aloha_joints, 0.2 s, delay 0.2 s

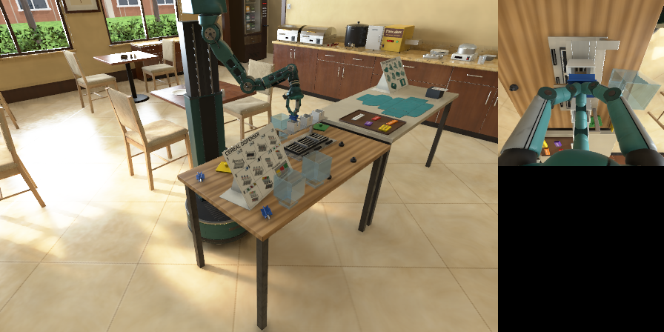R joints -55 28 86 -39 -99 -117, 404 341 996, 0 1 -100, -94 34 0, 0, tips 0 -7 151, 6 3 152, -9 5 152. Torso joints 798. Base. Camera 1655 -775 1613, -73 46 -51, 54 84 -2
[-0.953, 0.496, 1.508, -0.673, -1.734, -2.049, 0.00, 0.000, -0.007, 0.151, 0.006, 0.003, 0.152, -0.009, 0.005, 0.152, 0.798, 0.000, 0.000, 0.000]

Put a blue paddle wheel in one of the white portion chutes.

[-0.937, 0.481, 1.529, -0.644, -1.719, -2.042, 0.03, 0.000, 0.006, 0.144, -0.011, -0.007, 0.139, 0.010, -0.006, 0.140, 0.798, 0.000, 0.000, 0.000]
